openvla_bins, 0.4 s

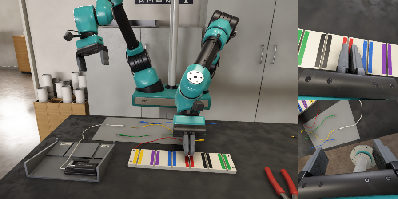R -215 -134 857, 18 98 -5, -92 18 36, 94. L 117 149 650, -8 84 -54, -100 -3 9, 5. Camera 395, 0 -94 -34

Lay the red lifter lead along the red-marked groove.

128 128 128 128 128 128 255 125 139 95 134 127 128 0
